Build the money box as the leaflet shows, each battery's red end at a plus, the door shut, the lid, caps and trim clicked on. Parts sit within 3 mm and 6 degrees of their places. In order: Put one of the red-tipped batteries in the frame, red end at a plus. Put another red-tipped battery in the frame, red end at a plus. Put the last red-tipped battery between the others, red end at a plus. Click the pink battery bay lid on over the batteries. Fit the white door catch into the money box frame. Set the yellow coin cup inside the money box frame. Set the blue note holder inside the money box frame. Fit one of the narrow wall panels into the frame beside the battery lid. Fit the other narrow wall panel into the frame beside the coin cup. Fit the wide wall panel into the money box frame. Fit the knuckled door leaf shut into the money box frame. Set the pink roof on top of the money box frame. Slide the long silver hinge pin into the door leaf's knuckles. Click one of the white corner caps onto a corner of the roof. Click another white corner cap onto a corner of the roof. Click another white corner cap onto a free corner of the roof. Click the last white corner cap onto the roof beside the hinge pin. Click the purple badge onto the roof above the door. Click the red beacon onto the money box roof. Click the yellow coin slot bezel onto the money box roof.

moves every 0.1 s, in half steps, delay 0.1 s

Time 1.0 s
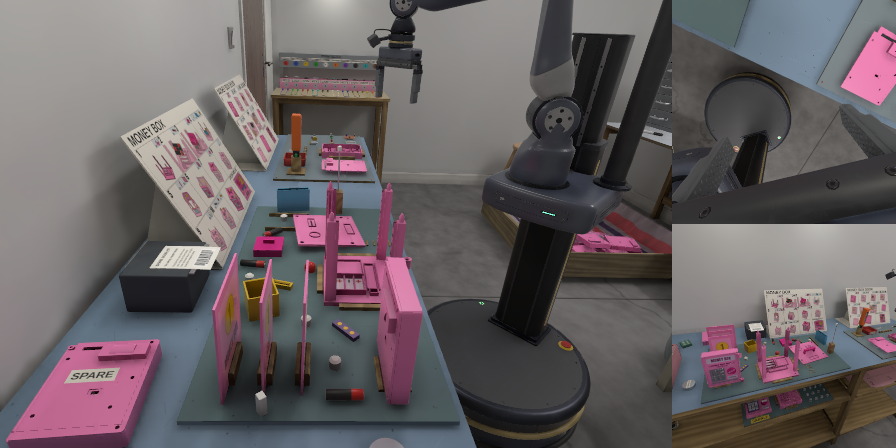C525 R541541536500600501431499573110e619455517

hold
B502502499
B507506498
B515512495
B523518492
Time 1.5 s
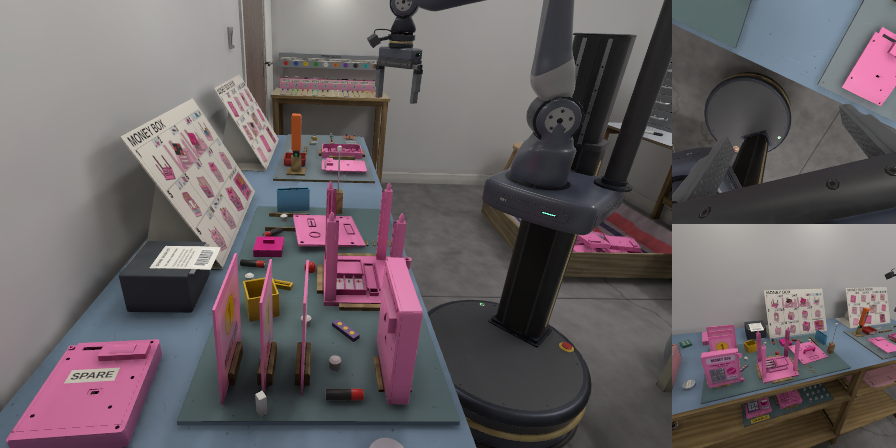C525 R541541535500600501432500573110e619455515

B530523490
B536527489
B541531487
B545535485
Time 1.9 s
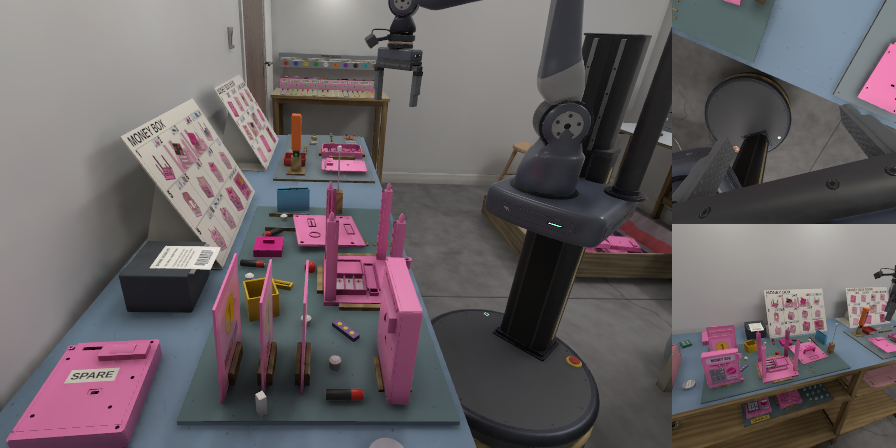C525 R539541520500600501434500575110e616455501

B549538483
B552540482
B553541482
B555543482
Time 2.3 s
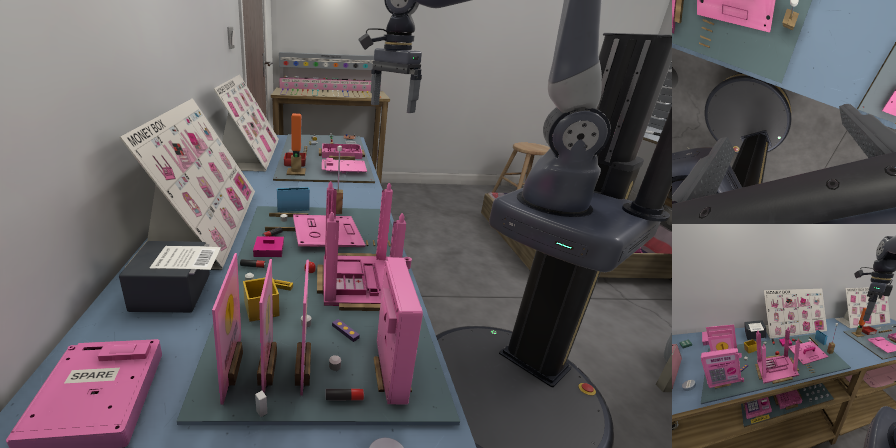C525 R534541499500600501438500578110e610455476

B554542482
B552540483
B550538484
B546536485
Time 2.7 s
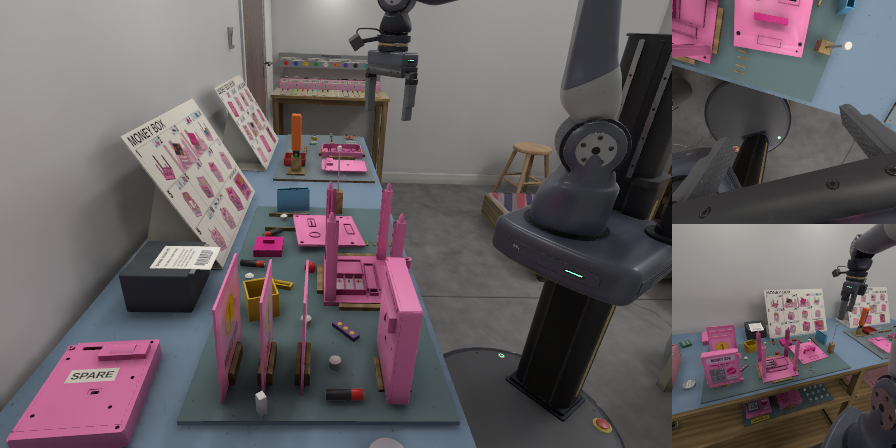C525 R528541476500600501442499582110e603455449

B541532486
B535527488
B528522491
B522517493
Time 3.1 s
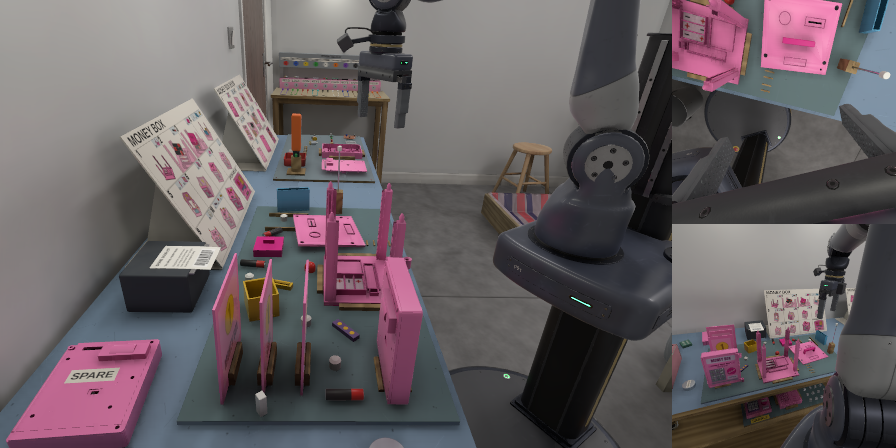C525 R523541459500600501446499584110e596455428

B515512495
B507506497
hold
hold
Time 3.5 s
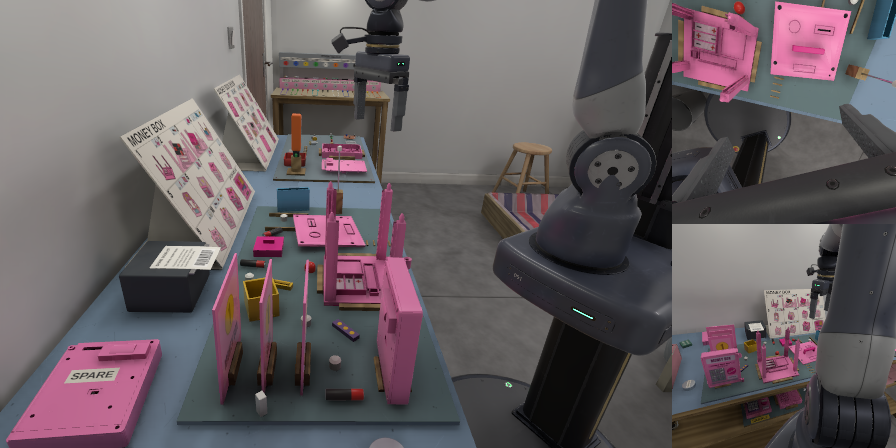C525 R521541454500600501447499585110e593455420

hold
hold
R498502497500500500460
R484512489498506501460
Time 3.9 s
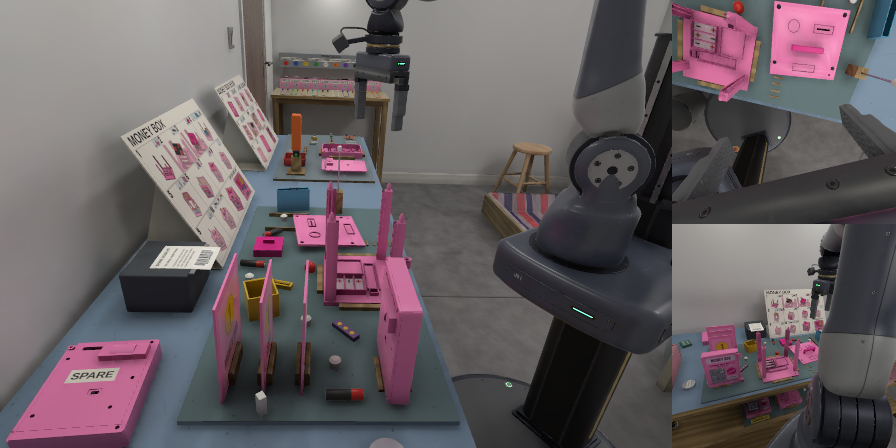C525 R521541454500600501447499585110e593455421

R466524478498512504460
R446536469498518504460
R432544461498524504460
R426550456498526507460
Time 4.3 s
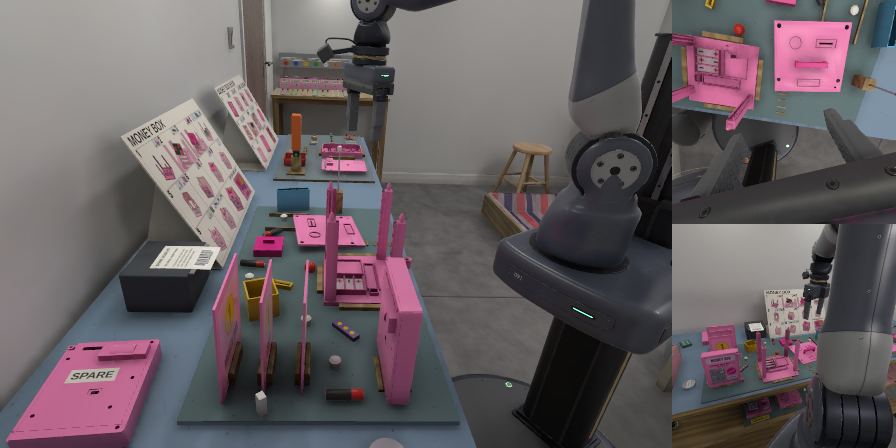C525 R512547449498600500456500590076e588456421

R428550455496526508460
R426552453496526508466
R425552454498526507500
R426550456499526508500
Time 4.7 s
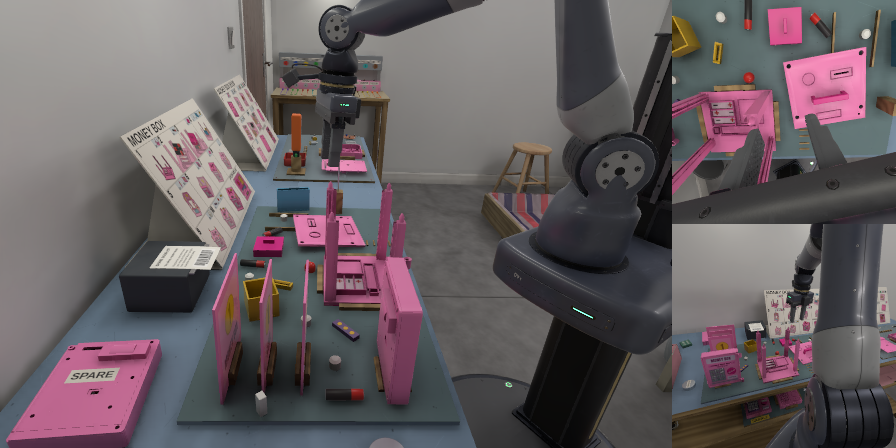C525 R496558439493600498475500597040e575461422

R427548458499526508500
R427550458499526508500
R427552458499526508500
R434556460500524507500
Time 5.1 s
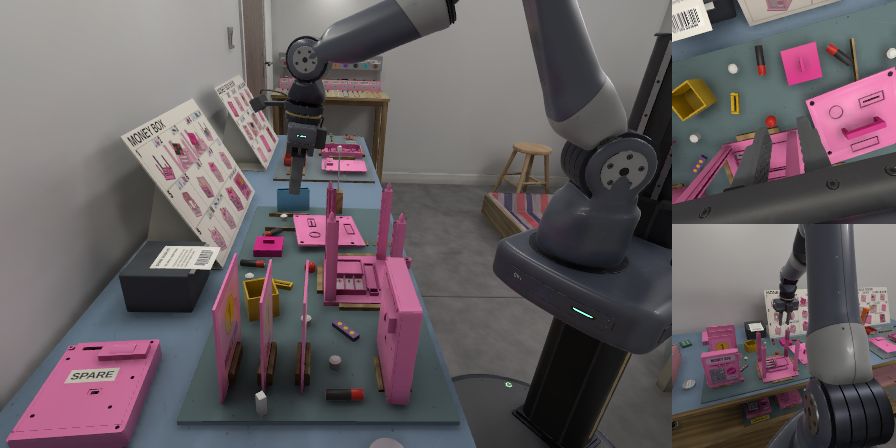C525 R479570430487599500495499600029e561469419

R443564465500520507500
R459572476499514506500
R473574485500510503500
R487562493500506503500
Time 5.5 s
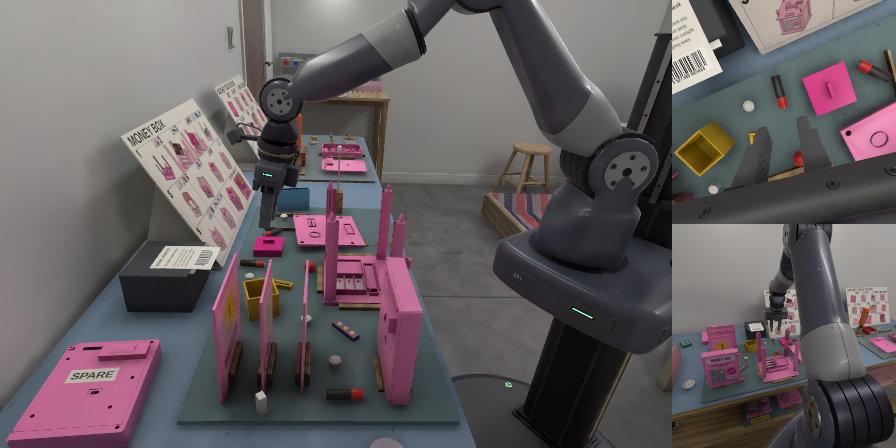C525 R468585423484599502508499600029e549479416

R495548496
R500524500
R503506500
R503498500
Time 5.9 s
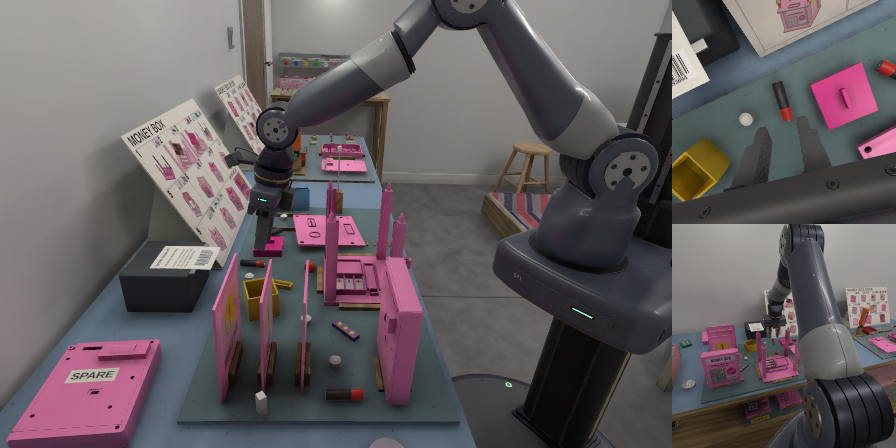C525 R466593422483598502510500599029e544485416

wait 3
R503498500
R504496502
hold
hold
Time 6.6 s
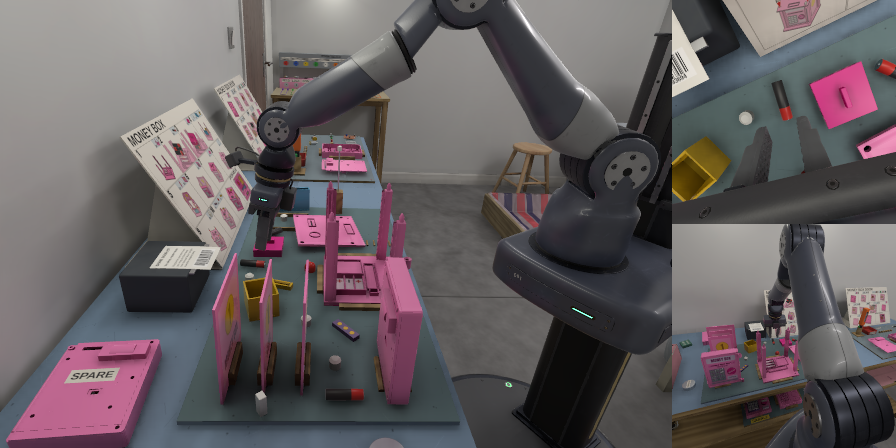C525 R466593422483598502510500600029e544484416

hold
R493514500500498500500
R484532502
R482542503500498500500
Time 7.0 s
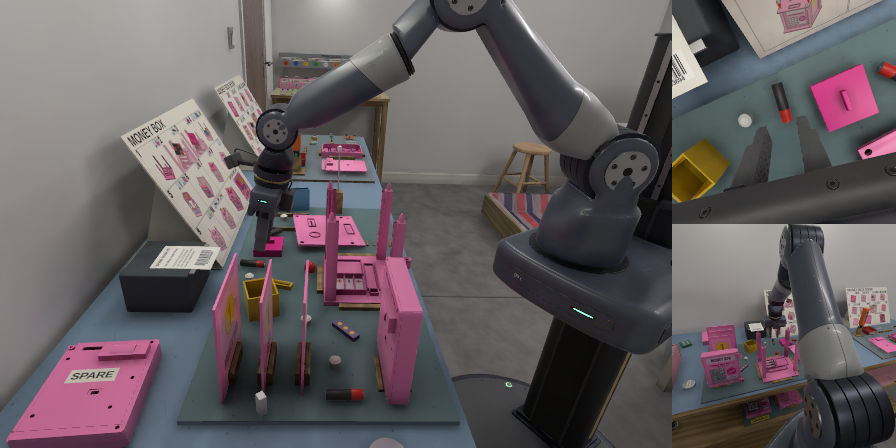C525 R465595422483598502509500600029e543485416

R485540504500496500500
R492536503
R498530501
R503516500
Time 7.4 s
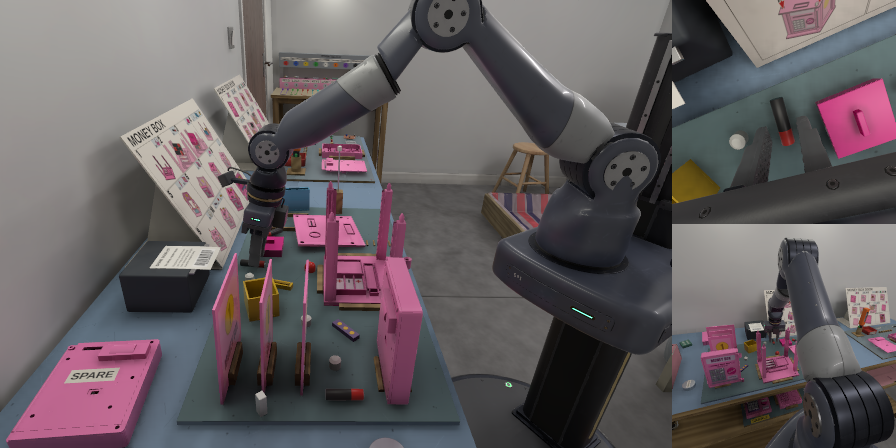C525 R462604423483599502507500600029e538492417

hold
hold
R502498499501500502481
hold
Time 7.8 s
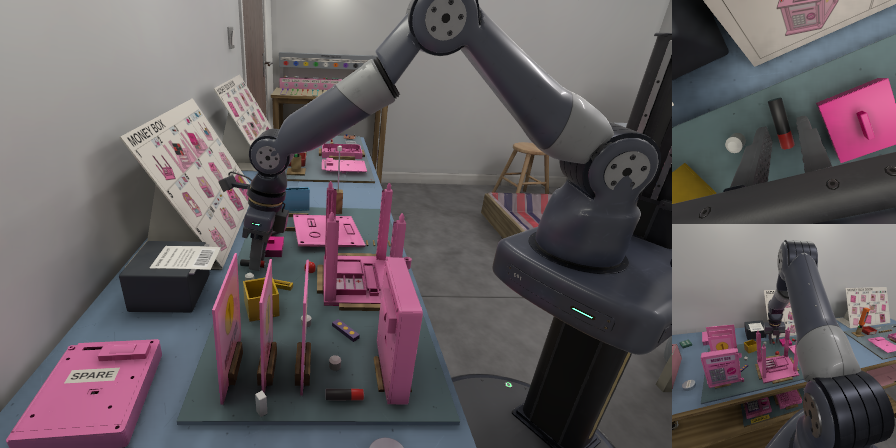C525 R462605423483599502507500600028e537493417

R502498499500500500500
R501498502
R501498502500500500495
hold
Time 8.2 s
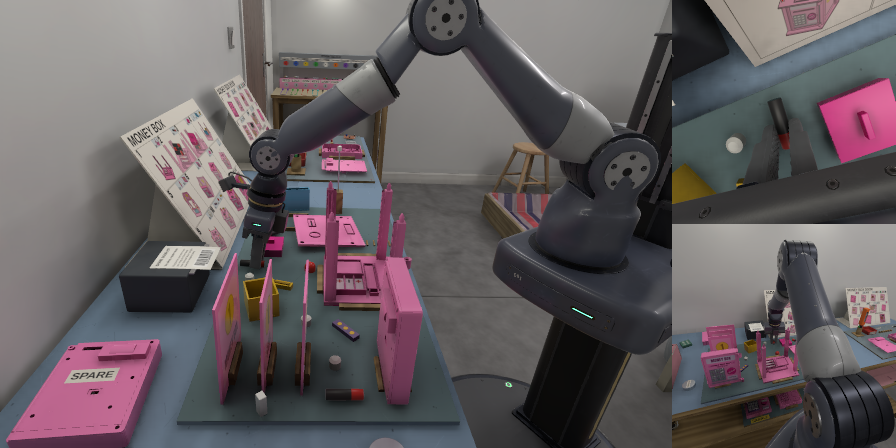C525 R462605423483598502507499600013e537493417

R502498499500500500495
R502498499500500500504
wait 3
R503472500
R507442500500496500500
R518418494500482500500
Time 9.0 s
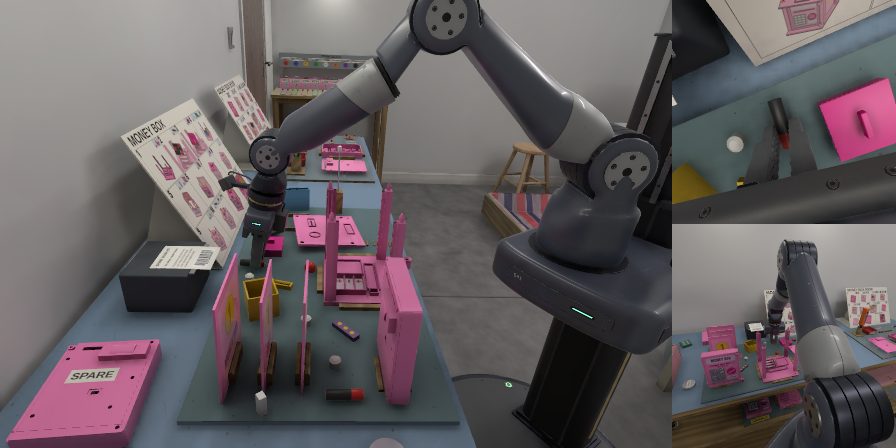C525 R462603423483599502507499600013e538492416

R529410488500466500500
R542414483500450500500
R553426480500440500500
R559440478499436498500
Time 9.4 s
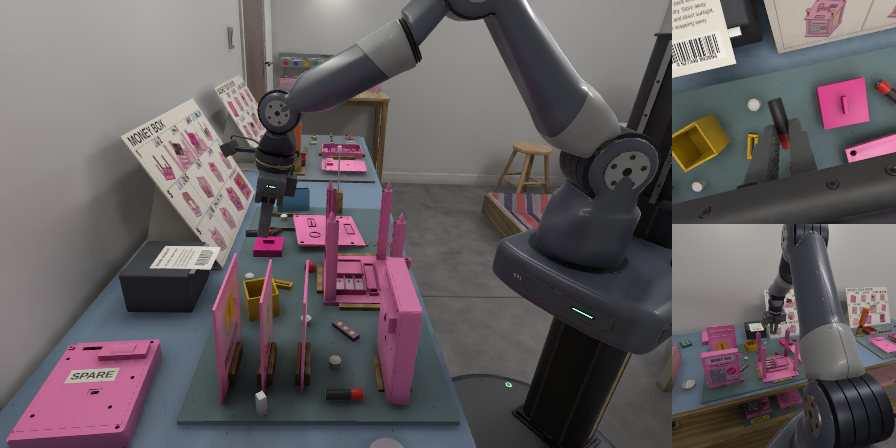C525 R468585420483598498483499599013e548480416

R560446477499432498500
R557448476500432500500
R559448478500432500500
R560450477500432500500
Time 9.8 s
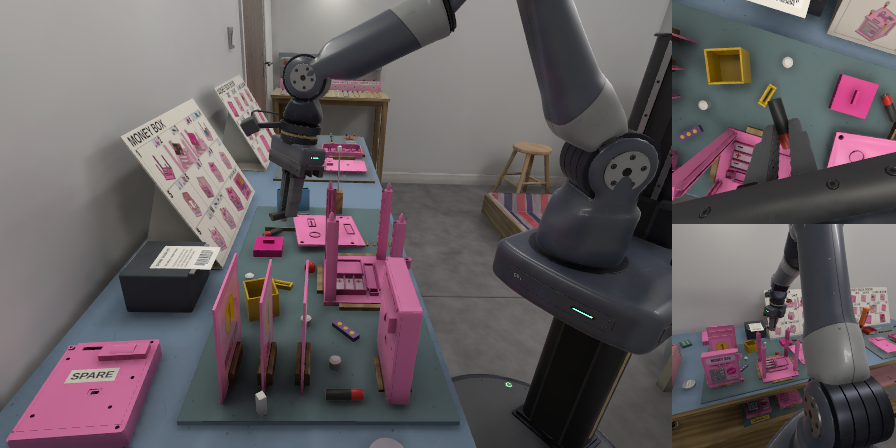C525 R481573415486599490438499578013e560470415

R559452478500432500500
R559454478502432499500
R560462479500432497500
R555494480499436498500
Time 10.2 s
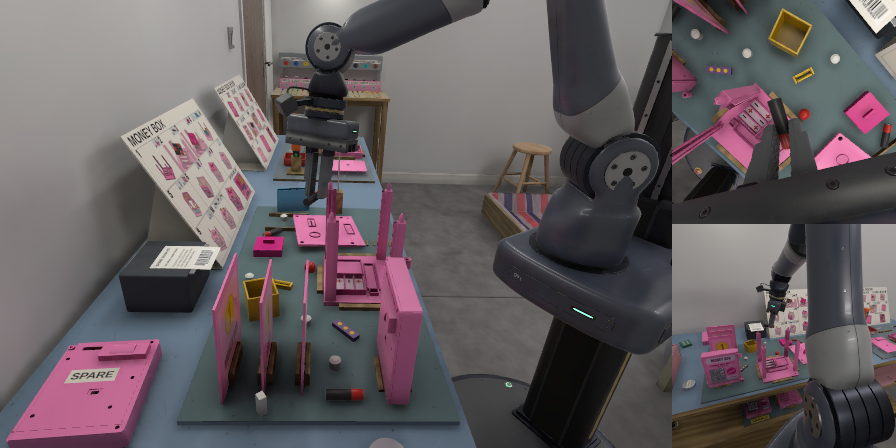C525 R494562410493599485407499538013e571463414

R548530484500446500500
R530560490500466500500
R515578496500484500500
R504586499
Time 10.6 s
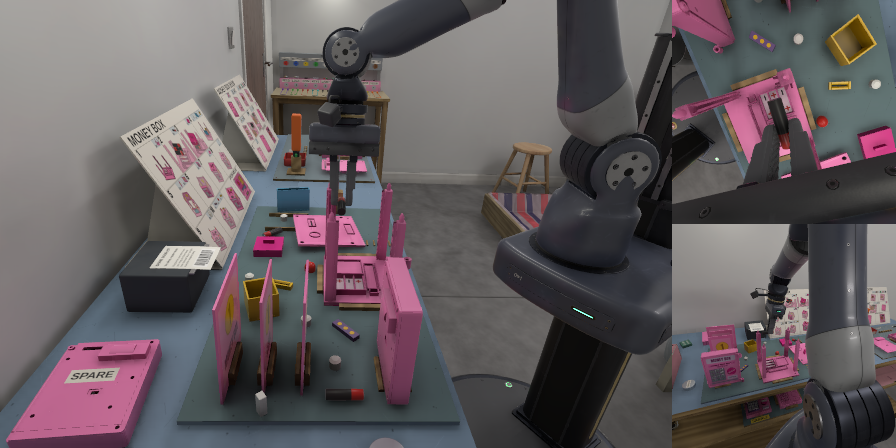C525 R504567407500599484400500499013e573462413

R502586499
R501584502
R501582502
R501568502
